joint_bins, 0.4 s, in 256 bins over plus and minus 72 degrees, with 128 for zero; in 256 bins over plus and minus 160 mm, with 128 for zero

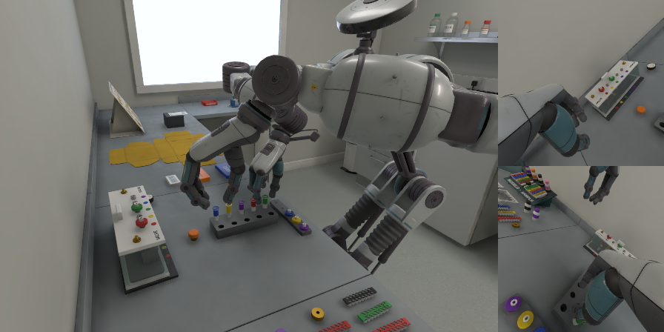R joints 119 10 -99 120 49 -76 85, 525 240 96, 0 1 -100, 85 53 1, 21, tips 21 29 153, 23 87 155, 9 54 92. L joints 140 83 -103 110 78 -65 30, 684 489 246, 0 0 -100, -100 0 0, 26, tips 22 -35 153, 34 -81 155, 9 -81 155. Torso joints 428. Base. Camera 704 1021 544, -15 -90 -40, -99 16 1

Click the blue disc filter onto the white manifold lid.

124 122 125 140 122 109 152 46 128 128 128 128 128 128 128 128 128 128 128 128 128 128 128 128 56 128 128 128 128 128 128 128 128 128 128 128 128 128
